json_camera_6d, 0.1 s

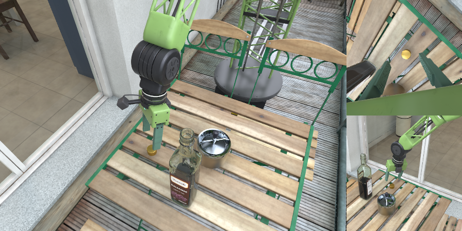R -66 65 682, -11 79 61, -43 -59 69, 73. Camera 1327, -1 -66 -75
{"arm": {"position": [-0.066, 0.065, 0.682], "rotation": [-0.898, 0.185, -0.398, -0.426, -0.590, 0.686], "gripper": 0.073}}

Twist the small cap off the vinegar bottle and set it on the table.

{"arm": {"position": [-0.062, 0.033, 0.658], "rotation": [-0.872, 0.053, -0.486, -0.442, -0.512, 0.737], "gripper": 0.080}}
